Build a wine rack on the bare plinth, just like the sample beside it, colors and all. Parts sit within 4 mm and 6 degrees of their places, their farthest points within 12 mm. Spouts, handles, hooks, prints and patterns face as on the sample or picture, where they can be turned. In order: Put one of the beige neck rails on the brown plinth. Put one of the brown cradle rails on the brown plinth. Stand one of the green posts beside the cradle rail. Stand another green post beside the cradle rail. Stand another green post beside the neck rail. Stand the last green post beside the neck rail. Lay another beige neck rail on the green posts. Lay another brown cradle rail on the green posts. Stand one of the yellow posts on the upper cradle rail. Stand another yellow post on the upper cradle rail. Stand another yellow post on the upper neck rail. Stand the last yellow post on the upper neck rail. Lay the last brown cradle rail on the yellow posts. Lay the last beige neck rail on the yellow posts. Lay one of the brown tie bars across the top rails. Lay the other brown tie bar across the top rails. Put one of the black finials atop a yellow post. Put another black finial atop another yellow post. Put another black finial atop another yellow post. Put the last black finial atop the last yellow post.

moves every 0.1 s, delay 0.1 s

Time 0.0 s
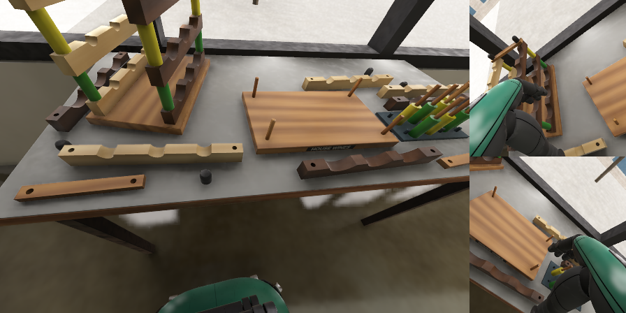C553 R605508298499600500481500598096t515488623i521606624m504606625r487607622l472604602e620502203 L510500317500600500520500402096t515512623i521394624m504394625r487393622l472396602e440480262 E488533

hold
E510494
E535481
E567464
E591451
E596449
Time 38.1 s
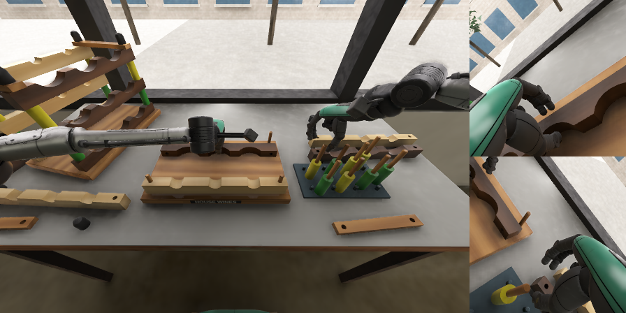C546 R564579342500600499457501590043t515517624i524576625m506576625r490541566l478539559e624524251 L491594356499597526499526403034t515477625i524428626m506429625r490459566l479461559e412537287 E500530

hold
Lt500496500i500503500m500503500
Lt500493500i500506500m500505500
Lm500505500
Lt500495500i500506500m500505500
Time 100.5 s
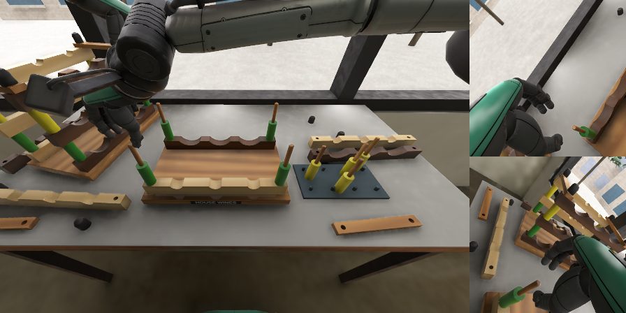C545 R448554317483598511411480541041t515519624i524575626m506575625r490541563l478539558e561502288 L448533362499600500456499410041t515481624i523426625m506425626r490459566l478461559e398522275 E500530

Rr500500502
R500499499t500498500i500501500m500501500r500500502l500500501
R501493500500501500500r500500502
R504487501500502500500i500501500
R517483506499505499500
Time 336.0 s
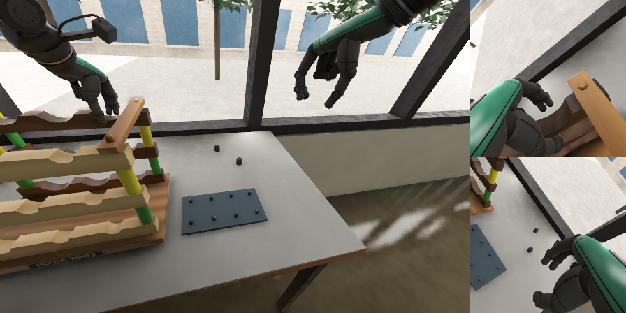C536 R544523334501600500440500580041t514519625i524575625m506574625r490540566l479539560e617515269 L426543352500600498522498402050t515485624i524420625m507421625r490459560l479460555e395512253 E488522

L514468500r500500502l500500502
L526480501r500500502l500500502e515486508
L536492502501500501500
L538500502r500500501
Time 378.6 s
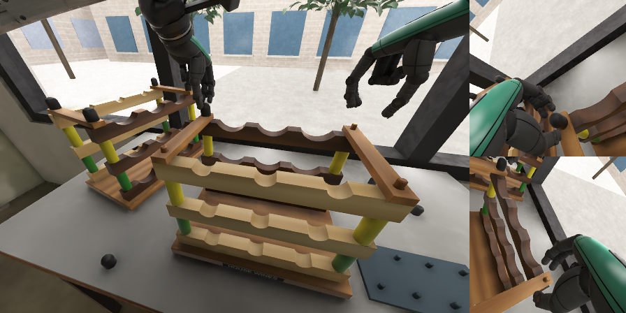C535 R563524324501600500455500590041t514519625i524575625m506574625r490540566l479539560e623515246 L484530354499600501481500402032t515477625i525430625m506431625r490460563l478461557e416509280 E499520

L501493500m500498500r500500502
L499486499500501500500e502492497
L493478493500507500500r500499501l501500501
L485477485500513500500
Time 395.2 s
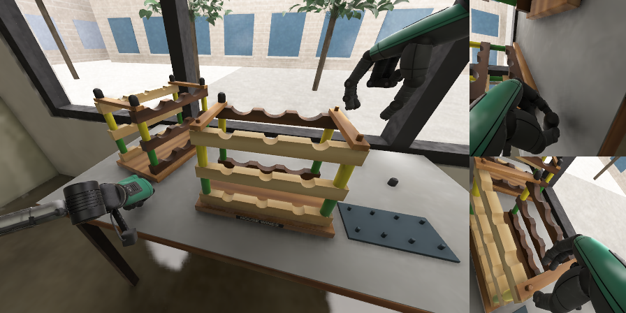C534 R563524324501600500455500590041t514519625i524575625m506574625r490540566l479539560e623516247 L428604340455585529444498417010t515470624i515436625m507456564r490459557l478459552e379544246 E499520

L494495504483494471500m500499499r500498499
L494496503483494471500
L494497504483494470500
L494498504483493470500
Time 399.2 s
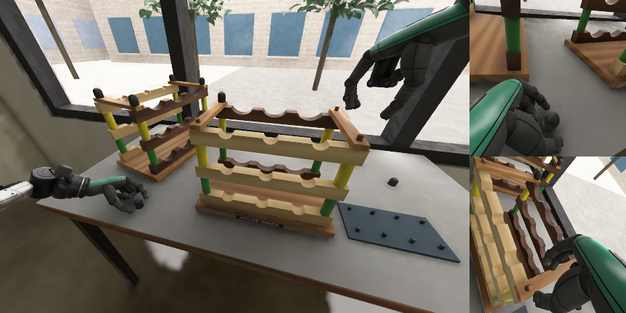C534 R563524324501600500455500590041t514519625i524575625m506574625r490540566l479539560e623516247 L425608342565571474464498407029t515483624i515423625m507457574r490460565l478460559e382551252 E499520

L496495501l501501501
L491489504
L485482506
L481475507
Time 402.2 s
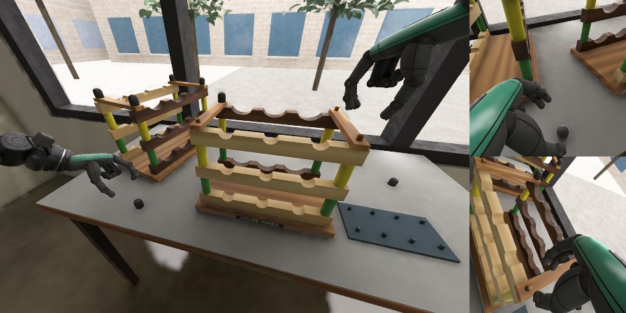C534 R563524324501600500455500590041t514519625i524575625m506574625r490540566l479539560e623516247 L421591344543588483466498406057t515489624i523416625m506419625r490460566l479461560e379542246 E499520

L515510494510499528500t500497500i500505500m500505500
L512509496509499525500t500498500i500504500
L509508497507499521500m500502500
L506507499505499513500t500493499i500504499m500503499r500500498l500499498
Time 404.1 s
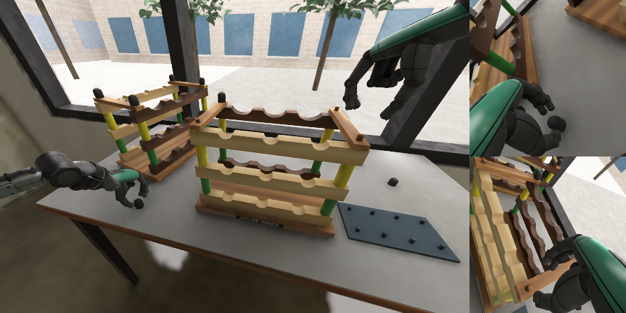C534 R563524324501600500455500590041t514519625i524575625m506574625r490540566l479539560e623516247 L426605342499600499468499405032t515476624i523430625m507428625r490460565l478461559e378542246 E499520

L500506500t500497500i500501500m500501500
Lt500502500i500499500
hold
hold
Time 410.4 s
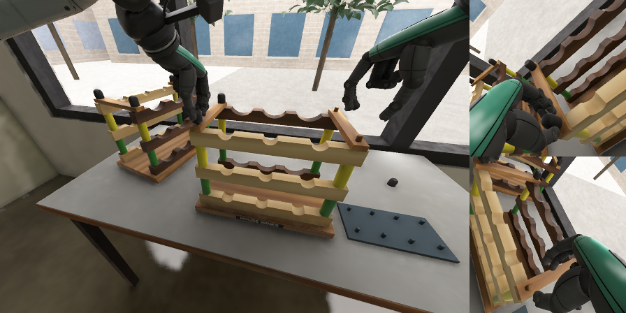C534 R563525325501600500455500590041t514519625i524575625m506574625r490540566l479539560e623516247 L482533344498600503469502405017t515469624i523438625m506436625r490457556l478458551e406515277 E499520

hold
hold
hold
Lt501486495i499507498
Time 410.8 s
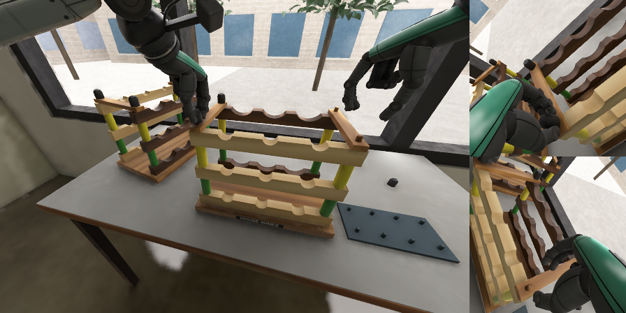C534 R563525325501600500455500590041t514519625i524575625m506574625r490540566l479539560e623516247 L482535344498600504469503405016t515469624i523439625m506436625r490457556l478458551e406515277 E499520

Lt501489497i499506499m500506498
L499501500t500497499i500502499m500502499
L499499500500500500500t500501500i500500499m500499500
Lt500501500i500499500m500499500
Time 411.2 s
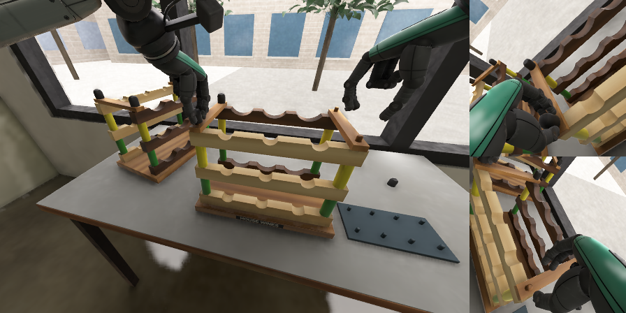C534 R563525325501600500455500590041t514519625i524575625m506574625r490540566l479539560e623516247 L482535344498600503469503405017t515469624i523438625m506435625r490457556l478458551e406515277 E499520

Lt500502500i500498500m500498500
L499496500t500502500i500498500m500498500
L499493500499500500500t500504500i499497500m500497500
L500488500498500499500t500503500m500498500
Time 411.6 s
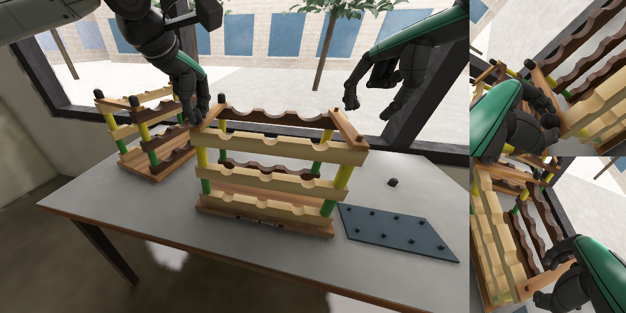C534 R563525325501600500455500590041t514519625i524575625m506574625r490540566l479539560e623516247 L482535344498600503469503405022t515471624i523436625m506433625r490457556l478458551e406515276 E499520

L500484501497500499500m500501500
L499485501t500501500i501499500m500501500r500502504l501502502
L500490500499500500500t500501500i501499500l500501503
L500496500499500500500i501498500m500499500r500502507l501502505
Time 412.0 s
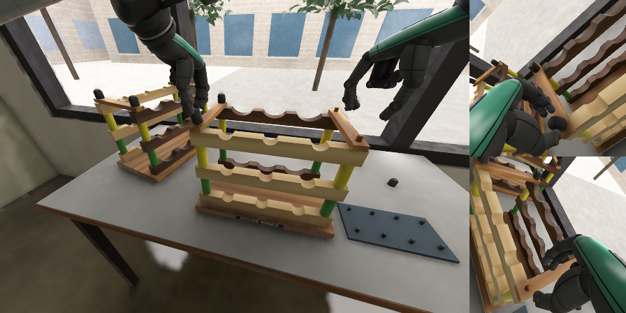C534 R563525325501600500455500590041t514519625i524575625m506574625r490540566l479539560e623516247 L482529344499600500469500405026t515474624i523433625m506432625r490458557l478458552e408513277 E499520

Ll500501504
Lr500500504
Lr500500502l500500502
Lt500498500i500502500m500502500r500500503l501501503
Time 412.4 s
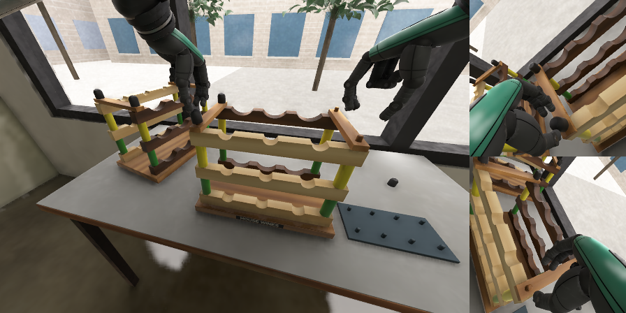C534 R563525325501600500455500590041t514519625i524575625m506574625r490540566l479539560e623516247 L482528344499600499469499405028t515475624i524431625m506431625r490459564l478460557e408513277 E499520

Lt500492500i500507500m500508500
Lt500494500m500506500
L499500500t501491498i499503499m500503499r500500499l500500499
L499501500t499500500i500501500m500501500r500501500l500499500
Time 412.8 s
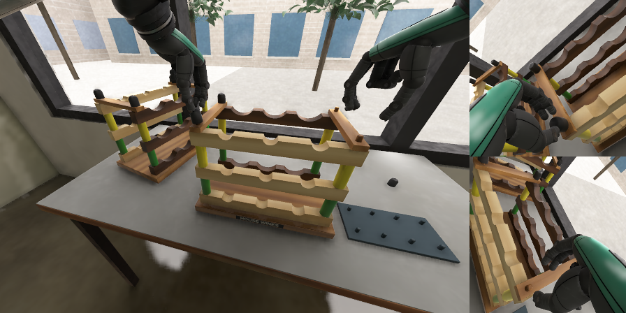C534 R563525325501600500455500590041t514519625i524575625m506574625r490540566l479539560e623516247 L482528344499600499469499405016t515469624i524438625m506438625r490460566l479461560e408513277 E499520

Lt499498501i500503501m500504501
L500502499i501502501m500503501l500500501
L500505500t500497500i500504500m500504500
L501508501t501487496i499507498m500506497r500499498l500500499
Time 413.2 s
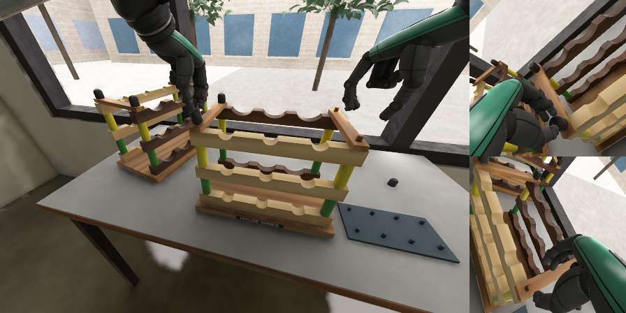C534 R563525325501600500455500590041t514519625i524575625m506574625r490540566l479539560e623516247 L481529344499600500469499405011t515466625i524440626m506441626r490460566l478461560e408513277 E499520

L501512501499500501500t501491497i499505498m500505498r500500497l501500497
L501516501498500501500t501493498i500502499r500500497
L501519502r500500497l501500497e499502500
L501520502498500501500e499504501
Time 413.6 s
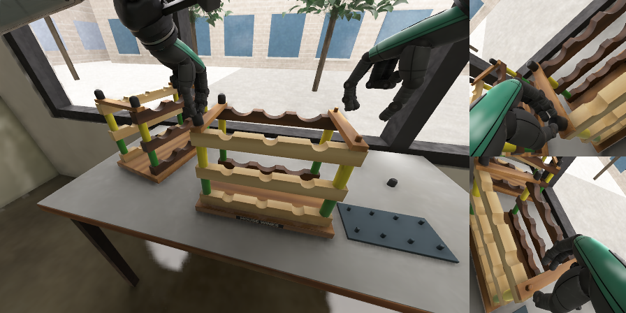C534 R563525325501600500455500590041t514519625i524575625m506574625r490540566l479539560e623516247 L482532345499600499469499405008t515463624i524442625m506440626r490460563l479461557e408514278 E499520

Li499503499m500505498r500499498l500499498e499504501
L499517502
hold
hold
L499508501499500500500t500496499l500500501
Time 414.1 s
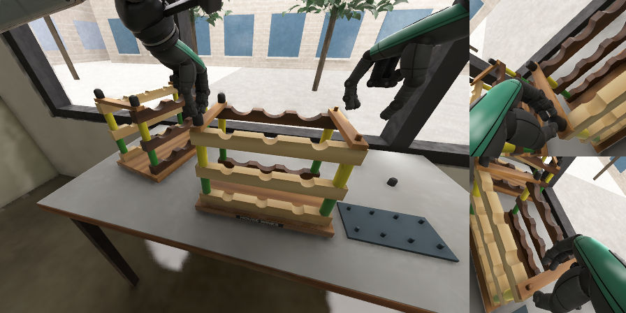C534 R563524324501600500455500590041t514519625i524575625m506574625r490540566l479539560e623516248 L482532345498600500469499405008t515463623i524441625m506439625r490459561l479460555e408514278 E499520

L499501500500500500500t500501500i500499500m500501499r500500501
L500500500t500510501i500491501m501493500r500500502l500501503
L500499500t500517501i501487500m500487500l500501504
L500494499t499517501i500488500r500500502
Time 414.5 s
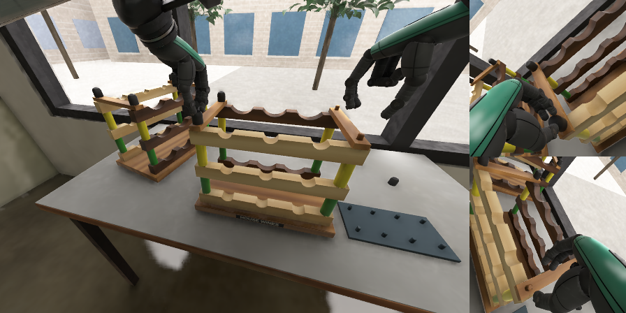C535 R563524324501600500455500590041t514519625i524575625m506574625r490540566l479539560e623516247 L482531344498600500469499405018t515468624i524436626m506436625r490460562l479461557e408513277 E499520

L500485499t500510500m500493500r500500502
L500474499t500503500i499497500r500500502
L500467499r500500502
L500471499
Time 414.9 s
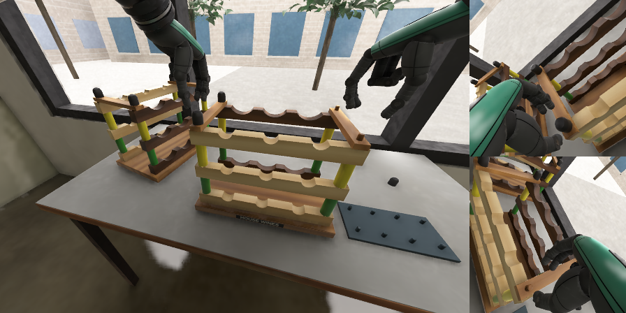C535 R563524324501600500455500590041t514519625i524575625m506574625r490540566l479539560e623516247 L482524344499600500469499405040t515481624i524426625m506426625r490460565l478461559e409511277 E499520

L500479500500500499500
L500490500
hold
hold
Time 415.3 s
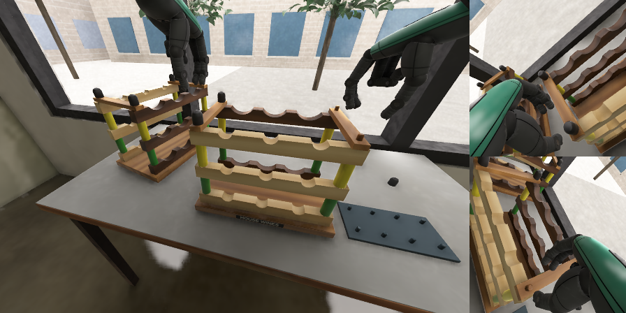C535 R563524324501600500455500590041t514519625i524575625m506574625r490540566l479539560e623516247 L482517344499600500469499405040t515481624i523426625m506426625r490460566l478461559e412508277 E499520

hold
B504499500
B510497500
B518495500
B525494499
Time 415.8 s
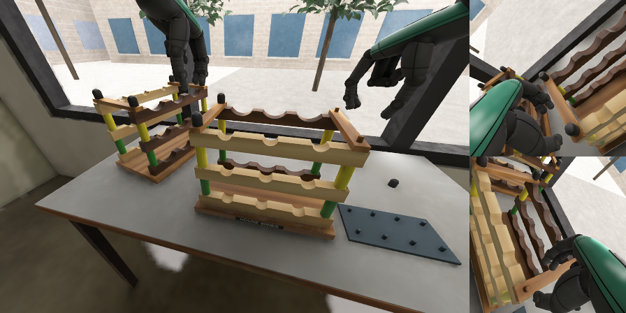C534 R563524324501600501455500590041t514519625i524575625m506574625r490540566l479539560e623516247 L482516344499600500469500405040t515481624i523426625m506426625r490460566l478461559e412508277 E499520

B531492499
B535491499
B536491500
B536491500
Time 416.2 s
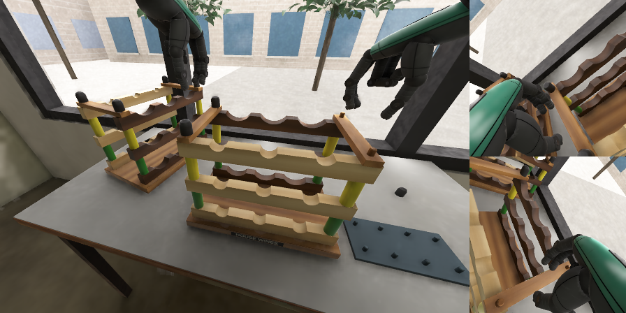C535 R563524324501600500456500590041t514519625i524575625m506574625r490540566l479539560e622516247 L482517344499600500469499405040t515481624i523426625m506426625r490460566l478461559e412508277 E499520

B534491500
B532492499
B527493499
B520495499
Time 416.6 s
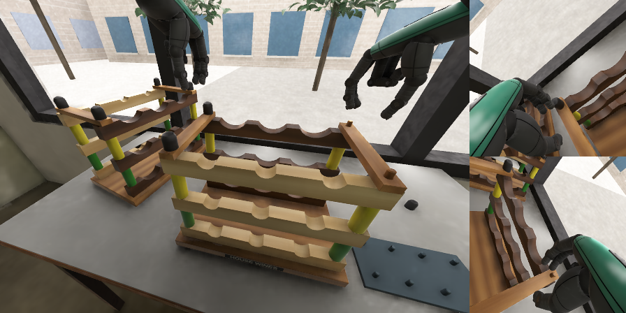C535 R563524324501600500455500590041t514519625i524575625m506574625r490540566l479539560e622516245 L482517344499600499469499405040t515481624i523426625m506426625r490460566l478461559e412508276 E499520

B512497500
hold
hold
hold
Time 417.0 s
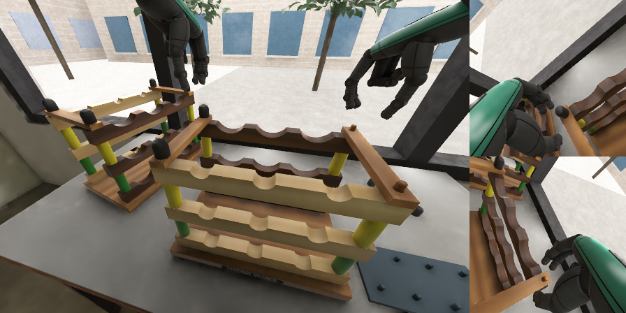C535 R563524324501600500455500590041t514519625i524575625m506574625r490540566l479539560e623516246 L482517344499600499469499405040t515481624i523426625m506426625r490460566l478461559e412508277 E499520

hold
hold
hold
hold
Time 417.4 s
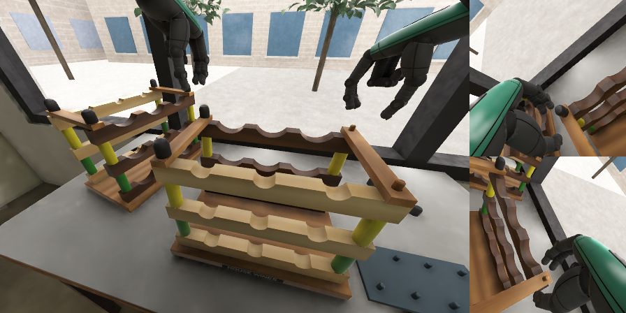C535 R563524324501600500455500590041t514519625i524575625m506574625r490540566l479539560e623516246 L482517344499600500469499405040t515481624i523426625m506426625r490460566l478461559e412508277 E499520

hold
R505499502500501500500i500499500
R512500507500502500500
R523502514500504500500
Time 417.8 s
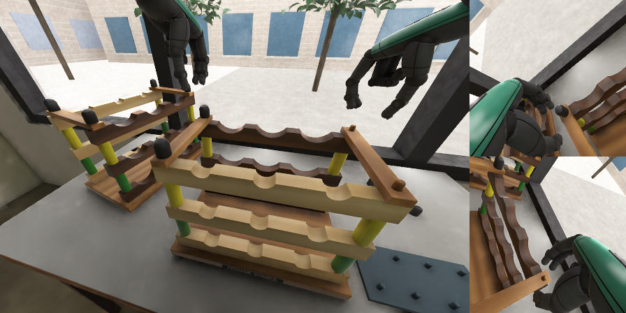C534 R564524325501600500456500590041t514519625i524575625m506574625r490540566l479539560e623516247 L482517344499600500469499405040t515481624i523426625m506426625r490460566l478461559e412508277 E499520

R532505520500507500500
R542511525500511500500
R547518528500513500500
R549526529500514500500
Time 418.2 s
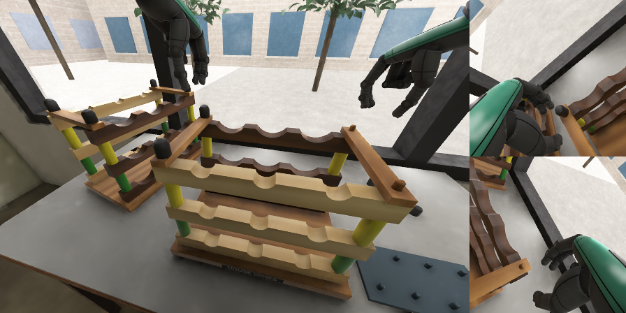C534 R578527334500600500467500594041t514519625i524574625m506574625r490540566l479539560e623518247 L482517344499600500469499405040t515481624i523426625m506426625r490460566l478461559e412508277 E499520

R546532528500514500500e504510496
R543538526501514499500e504509495
R540542524501514499500
R537546522500513499500
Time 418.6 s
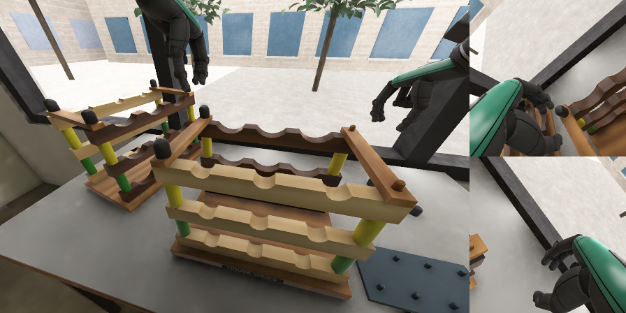C534 R598543346500600500488500599041t514519625i524574625m506574625r490540566l479539560e625523246 L482517344499600500469499405040t515481624i523426625m506426625r490460566l478461559e412508277 E499520

R535548521500513500500
R534549521501513500500
R533550520501513500500
R532551520501513499500
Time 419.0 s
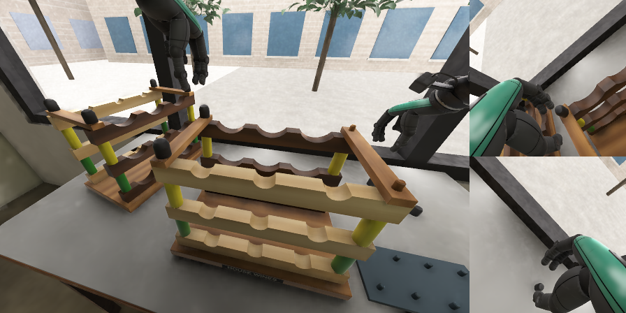C535 R611561353500600499504501600041t514519625i524574625m506574625r490540566l479539560e625526247 L482517344499600500469499405040t515481624i523426625m506426625r490460566l478461559e412508277 E499520

R531551520501513499500e496506512
R531551520501511500500e494505515
R530549520501508500500
R527546517501507500500
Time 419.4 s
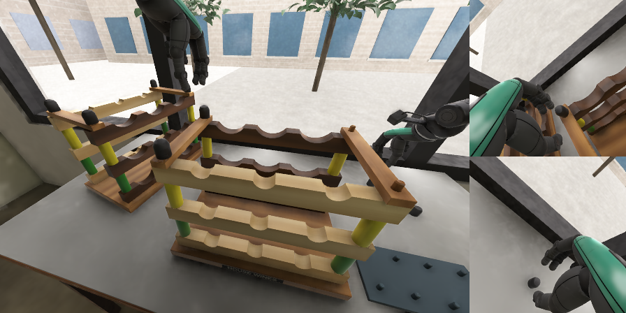C534 R624581361500600499520501598041t514519625i524574625m506574625r490540566l479539560e624529252 L482517344499600500469499405040t515481624i523426625m506426625r490460566l478461559e412508277 E499520

R521539514501507500500
R513527509501506500500
R505517505501504499500
R501507502
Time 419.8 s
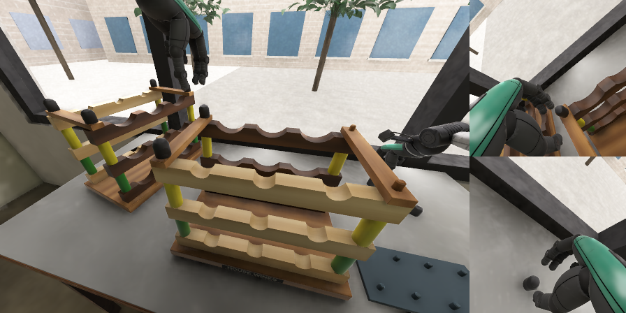C535 R632596366500600500529500596041t514519625i524574625m506574625r490540566l479539560e620534259 L482517344499600500469499405040t515481624i523426625m506426625r490460566l478461559e412508277 E499520

hold
hold
R500500500
Rt501504500i500498500m501498500
R500504499t501504499i500499500m500499500
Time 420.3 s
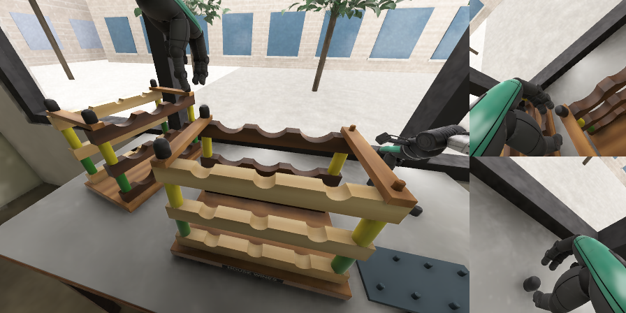C535 R632597366501600500529500596040t515519625i524574625m506574625r490540566l479539560e620534259 L482517344499600500469499405040t515481624i523426625m506426625r490460566l478461559e412508277 E499520

R500509499500500501500t501512498i499495499m500495499r500500498l500501498
R501517498t500501500i500499500m500499500r499500500l500501500
R501520499t500507499i500496500m500496499r500500499l500500499
R500519499t499496501i500500501m500500501r500500501l500500501
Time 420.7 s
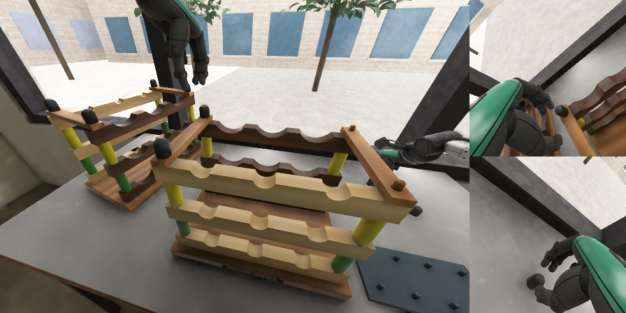C534 R632602365500600500529500596030t515526624i524571625m506571625r490540565l478540559e620535259 L482517344499600500469499405040t515481624i523426625m506426625r490460566l478461559e412508277 E499520

R500514500
R500507500t500495501i500501500
hold
hold
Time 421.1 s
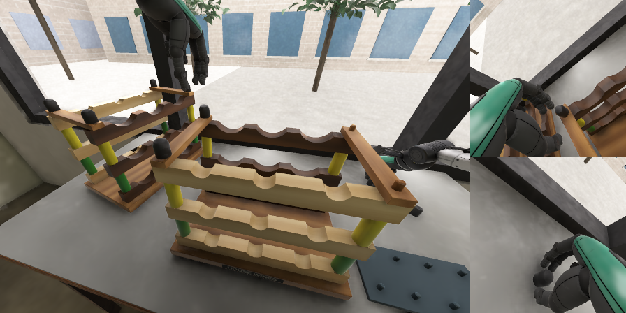C535 R632607366500600500529500596033t515523624i524570625m506571626r490540566l478539559e620537260 L482517344499600500469499405040t515481624i523426625m506426625r490460566l478461559e412508277 E499520

Rt500504500i500497500m500497500
Rt500506500i500495500m500494500
hold
Rt500505500i500495500m500494500
Rt500504500i500495500m500494500
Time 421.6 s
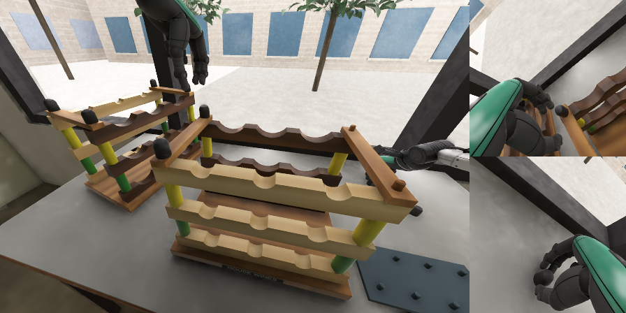C535 R632607366500600500529500596023t515528625i524566625m506566626r490540566l478539559e620537260 L482517344499600500469499405040t515481624i523426625m506426625r490460566l478461559e412508277 E499520

Rt500499500i500495500m500499500
Rt500504499i500499500m500498499
Rt501511497i499498499m500496498r500500498l501500498
Rt501517495i499496498m500493497r500500497
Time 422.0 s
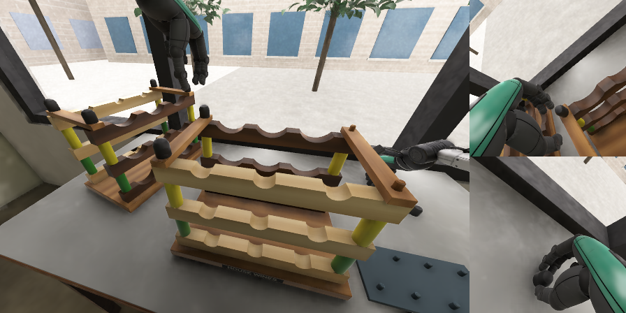C535 R632607366500600500529500596020t515528625i524563626m506564626r490540566l478539559e620537260 L482517344499600500469499405040t515481624i523426625m506426625r490460566l478461559e412508277 E499520

Rt501512496m500494497r500500497l501500497
Rt501512497i499493498m500493497r500500497
Rr500500497l501500498
R500500500r500500497l500500498
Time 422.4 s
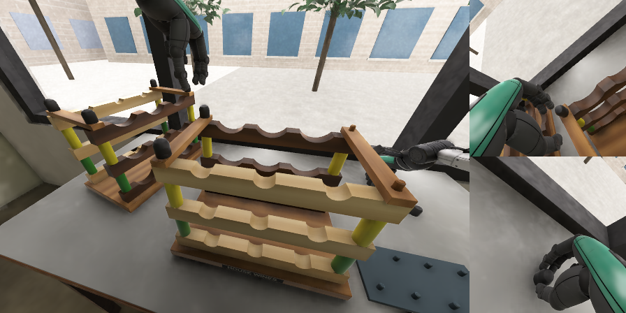C535 R632607365500600500529500596018t515530624i524563625m506563625r490540562l479540556e620537260 L482517344499600500469499405040t515481624i523426625m506426625r490460566l478461559e412508277 E499520

Rt501513497r500500497l500500498
R500499500l500500498
R499493499r500501497l500501498
R496486498t501514496m500493497l500501498e502492497
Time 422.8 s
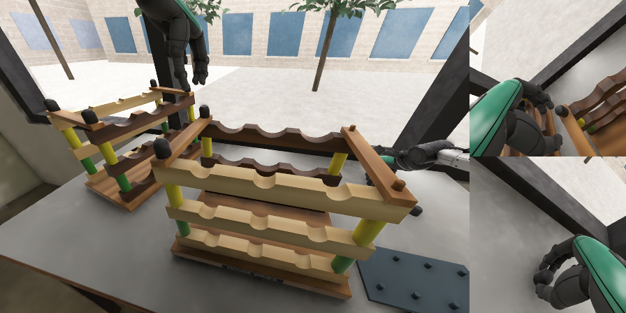C535 R632606365500600500529500596018t515530625i524563625m506563625r490540558l479540553e620537260 L482517344499600500469499405040t515481624i523426625m506426625r490460566l478461559e412508277 E499520

R491474495i499493498
R484463492r500501499l500501499
R477453488t502515495m499492497l500501499
R473447486t502516495r500501499
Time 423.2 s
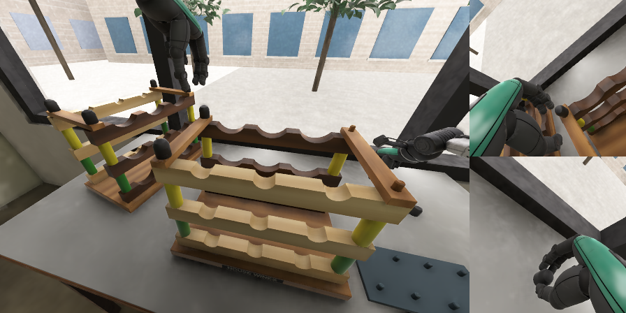C534 R628595363500600500529500596018t515530624i524563625m507563625r490541557l478541552e621534257 L482517344499600500469499405040t515481624i523426625m506426625r490460566l478461559e412508277 E499520

R471444485i498492498r499501499
R469444485499500500500r499502499e504486490
R469444485e500485493
R469444484e499485496
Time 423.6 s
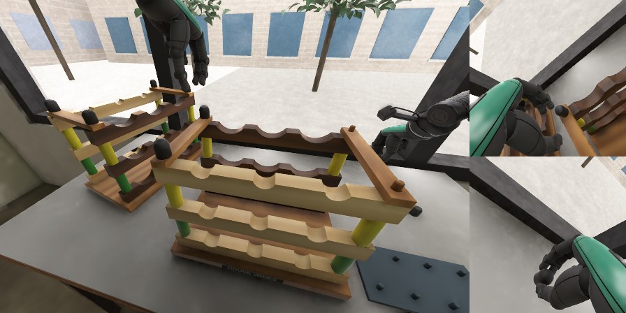C534 R616573358500600500530500596017t515531624i523563626m506563625r490543556l478542551e624529251 L482517344499600500469499405040t515481624i523426625m506426625r490460566l478461559e412508277 E499520

R469444484e498485498
R468444484e496484501
R466444484e494482504
R464447482e493481504
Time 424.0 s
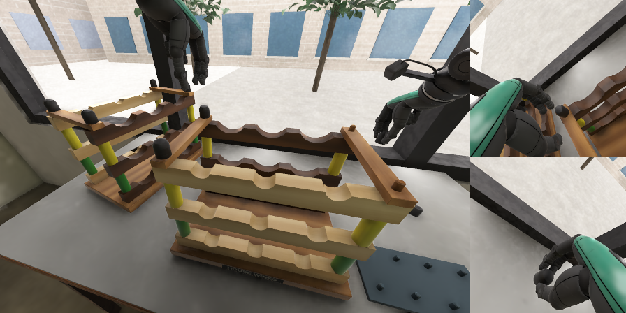C535 R603551351501600500530500596017t515531624i523563626m506563625r490543556l478542551e624523249 L482517344499600500469499405040t515481624i523426625m506426625r490460566l478461559e412508277 E499520

R461449481
R458454480
R454463478
R450474476
